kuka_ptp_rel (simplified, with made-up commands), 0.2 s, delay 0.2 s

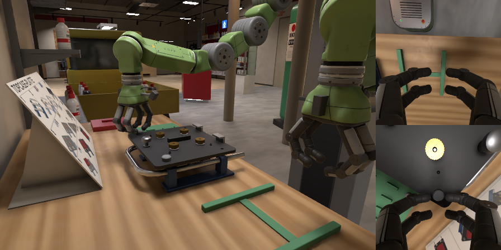R joints -3 38 9 54 136 126 102, 640 -172 75, 0 0 -100, 81 59 0, 24, tips 18 -20 130, 18 20 131, -18 20 130, -18 -20 131. L joints 18 -19 58 78 70 -159 -37, 433 311 113, 0 0 -100, -1 100 0, 24, tips 18 20 131, 18 -20 131, -18 -20 131, -18 20 130. Torso joints 801. Base. Camera 818 536 302, -44 -85 -28, -89 46 0

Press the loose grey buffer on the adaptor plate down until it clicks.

R: GRIP(21.9)
R: SET_thumb({thumb_x 0.0, thumb_y 3.0, thumb_z 0.0})
R: SET_index({index_x 0.0, index_y -2.2, index_z 0.2})
R: SET_middle({middle_x 0.0, middle_y -1.8, middle_z 0.5})
R: SET_ring({ring_x 0.0, ring_y 2.6, ring_z -0.1})
L: GRIP(24.3)
